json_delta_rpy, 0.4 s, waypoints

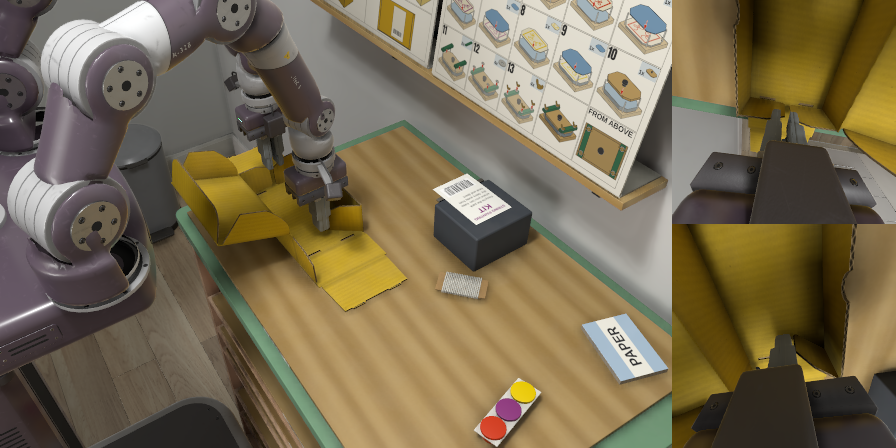R 436 -75 42, 1 0 -100, 100 1 1, 0. L 434 97 76, 1 0 -100, -100 -1 -1, 12. Base. Camera 43 -857 814, 35 66 -67, 85 -52 -6

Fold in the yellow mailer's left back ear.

{"right": {"position": {"x": -39.2, "y": -42.9, "z": 54.7}, "rotation": {"roll": -0.1, "pitch": 0.4, "yaw": 0.0}}, "left": {"position": {"x": -2.4, "y": 0.9, "z": -7.0}, "rotation": {"roll": 0.0, "pitch": 0.8, "yaw": -0.3}, "grip": 0.14}, "base": {"forward": 0.1, "left": 0.0, "turn_left": 0.0}}
